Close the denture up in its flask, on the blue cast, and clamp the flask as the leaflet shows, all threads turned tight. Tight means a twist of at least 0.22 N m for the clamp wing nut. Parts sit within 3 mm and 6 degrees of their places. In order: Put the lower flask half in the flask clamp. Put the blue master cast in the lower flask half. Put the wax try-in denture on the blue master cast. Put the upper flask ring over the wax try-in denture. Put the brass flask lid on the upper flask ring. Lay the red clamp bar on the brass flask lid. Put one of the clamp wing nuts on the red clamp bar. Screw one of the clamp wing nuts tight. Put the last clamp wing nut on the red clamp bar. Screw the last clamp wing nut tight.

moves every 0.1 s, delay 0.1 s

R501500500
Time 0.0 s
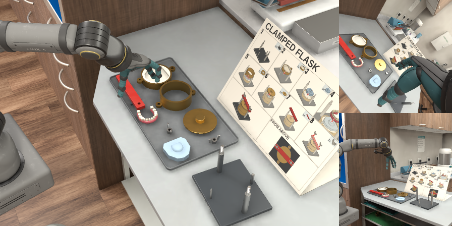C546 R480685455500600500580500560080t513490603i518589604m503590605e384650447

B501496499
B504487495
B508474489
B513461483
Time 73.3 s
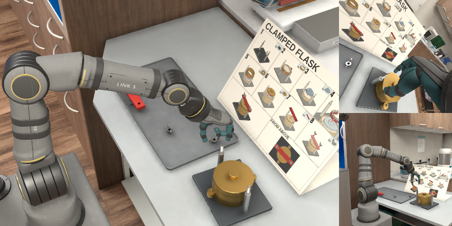C546 R527719444501600499600499506029t512511605i513568606m505537562e427652424

R457516557501491501500
R457517557500491500500
R456518557500490500500
R456518557500490501500
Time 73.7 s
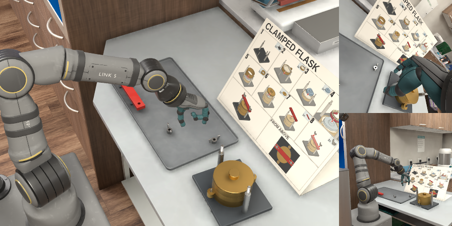C546 R513723462501600499599499515029t513511605i513568606m505537562e417654429

R457519557501490501500
R457518557501490501500
R457518557501491501500
R457518557500491501500e482514517
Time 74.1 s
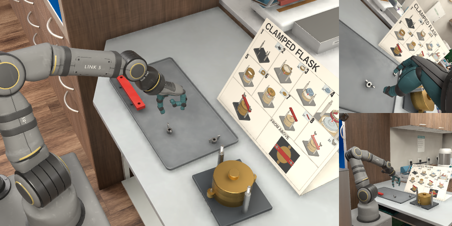C546 R499729480501600500597499526029t513511605i513568606m505537562e411657433

R457518557500491501500e483516519
R457519557500491501500
R457519556501491501500
R458519556501491501500
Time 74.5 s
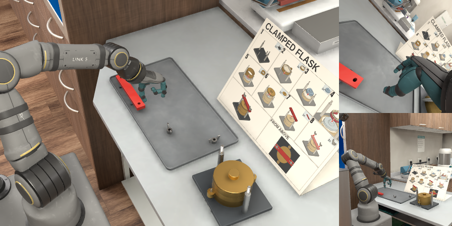C546 R485735498501600499594500535029t513511605i513568606m505537562e405662439

R459519554501492501500
R463519549501493501500
R467518542501494501500
R475517533501495500500
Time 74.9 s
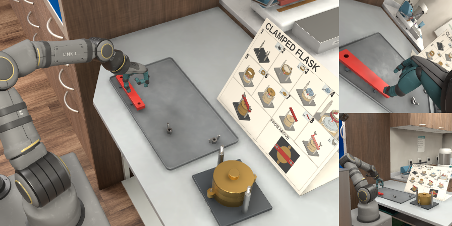C546 R472741515500600500590500543029t513511605i513568606m505537562e401668445

R482515524
R490511514
hold
R500502502
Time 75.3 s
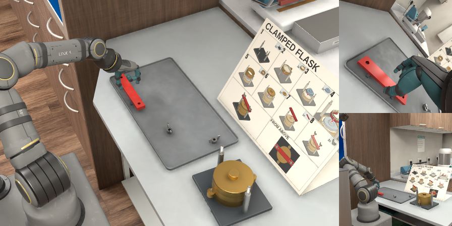C546 R466746523500600500589500546029t513511605i513568606m505537562e399673450

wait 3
Rt500499500i500501500
Rt500495501i501506501m500500510
Rt500487500i503514500m499512529
Rt500482499i504516499m498531540
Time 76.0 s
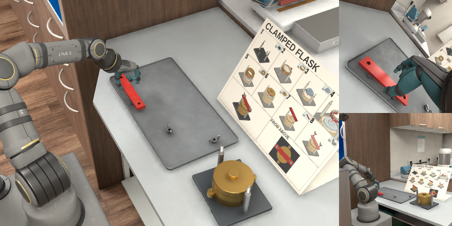C546 R466746523500600500589500546030t512510605i513569606m505536564e399674450

Rt500483498i504515498m499549533
Rm500539516
Rm500527503
Rm500512500
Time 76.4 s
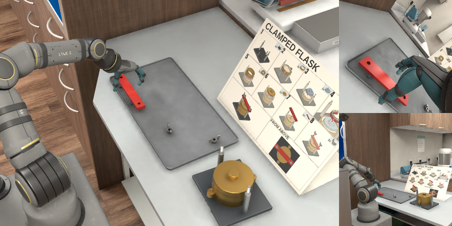C546 R466746523500600500589500546079t512491604i517588605m503577606e399673450

Rm500507500
hold
Rt500510501i500495501m500494499
R501501499t500516501i500489501m500488499
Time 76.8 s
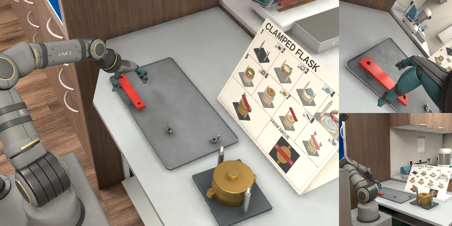C546 R466746523500600500589500546080t512489603i517589604m504589606e399673450

R501502499t500515501i500488501m500489500
R501504499t500512500i500488500m500488500
R501505500t500505500i500489500m500488500
R501505500t500506500i500490500m500489500
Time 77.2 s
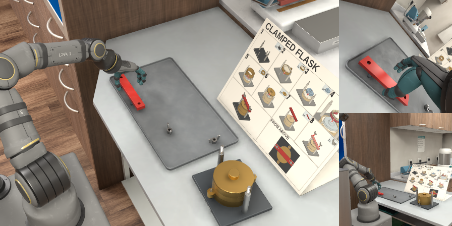C546 R466747523500600500589500546056t512506605i517574606m504575605e399674450

R501505500t500507500i500498500m500499500
R501505499t501522497i500491499m500497499
R501506499t500501500i500499500m500499500
R501506499t501513498i500488498m500492499
